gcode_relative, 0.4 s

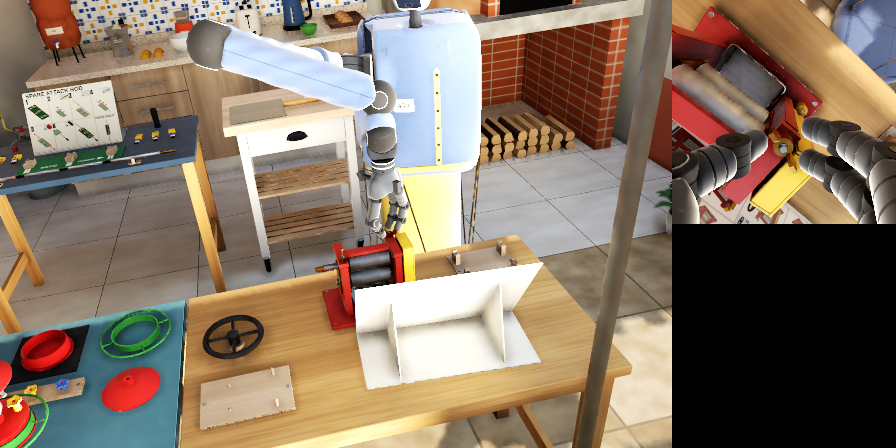R 568 -120 212, 0 0 -100, -78 63 0, 27, tips 0 -25 177, 15 24 178, -15 24 178. Base. Camera 1887 -82 1039, -85 -11 -52, -7 99 -11

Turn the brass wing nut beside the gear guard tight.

G91 G1 X1.2 Y-1.0 Z0.4 A0.1 B0.1 C13.7 S15.3
M100 (thumb) 0.0 6.1 -2.6
M100 (index) 0.0 -5.2 -2.1
M100 (middle) 0.0 -5.2 -2.1
